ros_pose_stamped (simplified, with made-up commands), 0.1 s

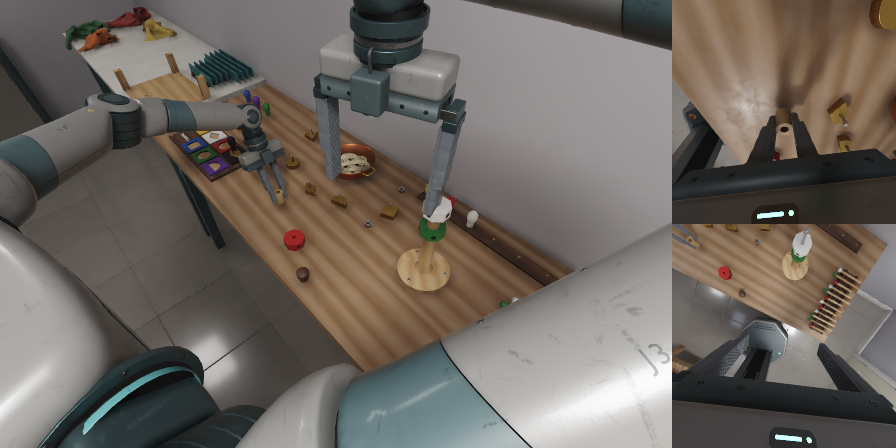R 428 -179 498, 0 0 -100, 0 -100 0, 128. L 705 298 37, -12 -36 -93, 95 -31 0, 27. Base. Camera 113 -325 803, 56 39 -74, 52 -85 -5
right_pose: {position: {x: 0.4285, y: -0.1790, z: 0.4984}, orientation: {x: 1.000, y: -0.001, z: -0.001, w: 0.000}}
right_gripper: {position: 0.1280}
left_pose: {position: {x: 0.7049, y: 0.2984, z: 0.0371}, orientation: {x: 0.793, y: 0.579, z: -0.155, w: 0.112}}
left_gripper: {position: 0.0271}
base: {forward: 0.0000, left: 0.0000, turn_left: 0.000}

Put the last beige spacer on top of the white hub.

right_pose: {position: {x: 0.4281, y: -0.1788, z: 0.4986}, orientation: {x: 1.000, y: -0.001, z: 0.000, w: 0.000}}
left_pose: {position: {x: 0.7031, y: 0.2660, z: 0.0892}, orientation: {x: 0.793, y: 0.578, z: -0.156, w: 0.112}}
left_gripper: {position: 0.0171}
base: {forward: 0.0000, left: 0.0001, turn_left: 0.000}
